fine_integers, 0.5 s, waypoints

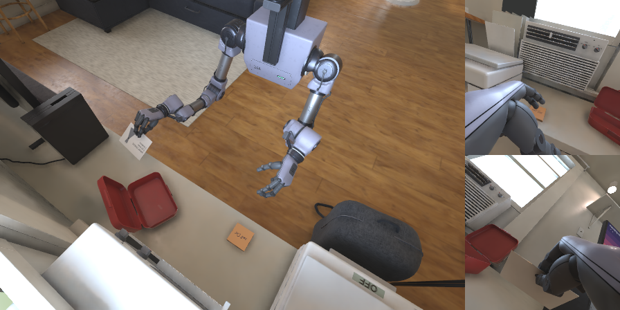R 608 -342 101, 87 -8 -48, 48 -1 88, 0, tips 15 42 123, 21 51 125, 5 51 124, -12 43 55, -28 40 51. L 549 212 154, 45 -65 -62, -85 -52 -7, 82, tips 14 2 125, 25 -95 126, 5 -95 126, -11 -40 66, -27 -37 60. Base. Camera 938 307 898, -48 -27 -84, -53 85 3
60839,-34221,10082,15975,15044,8556,0,1451,4206,12299,2078,5146,12542,500,5131,12376,-1176,4268,5546,-2769,3993,5118,54869,21172,15404,21891,-12753,11193,8196,1442,179,12454,2490,-9513,12591,500,-9520,12570,-1131,-4017,6607,-2701,-3745,5968,0,0,0

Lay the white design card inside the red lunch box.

62753,-36060,13114,19340,11044,6312,0,2102,7794,10177,1882,2796,11265,500,3555,11346,-1156,4200,5587,-2751,4012,5095,54862,21266,15414,21896,-12758,11182,8171,1454,180,12457,2472,-9521,12590,500,-9460,12570,-1130,-3999,6660,-2707,-3771,6018,-4,14,0
